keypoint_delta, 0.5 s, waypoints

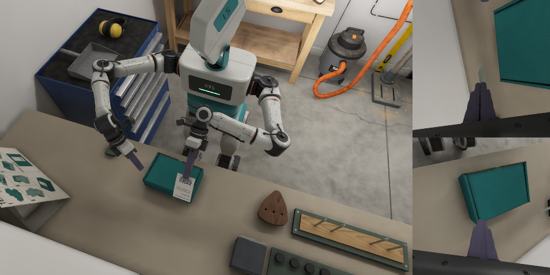R -256 1008 464, 34 91 -23, 64 -41 -65, 0. L -52 944 400, -25 71 -66, 24 70 67, 0. Base. Camera 1151, 2 85 52, 100 -3 0

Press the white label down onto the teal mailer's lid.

R499500500501500501501500501 L419523567494496497496502504 B500500500
